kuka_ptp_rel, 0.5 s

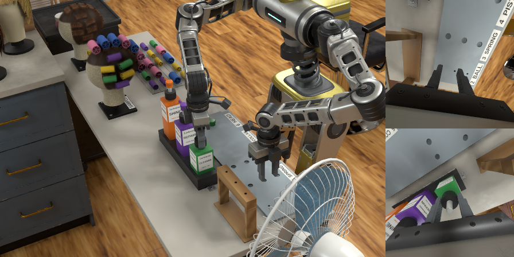R joints 90 -10 -108 63 -81 74 -92, 446 104 934, 0 -1 -100, 29 96 -1, 36. L joints 76 73 -105 124 -110 69 -34, 317 293 876, 0 0 -100, -100 0 0, 35. Torso joints 469. Base. Camera 1038 1428 1979, -32 -76 -57, -90 44 -7

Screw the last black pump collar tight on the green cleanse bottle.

R: PTP_REL {A1 0.93, A2 -0.27, A3 -1.63, A4 -0.03, A5 1.89, A6 -1.37, A7 60.92}
R: GRIP(30.2)
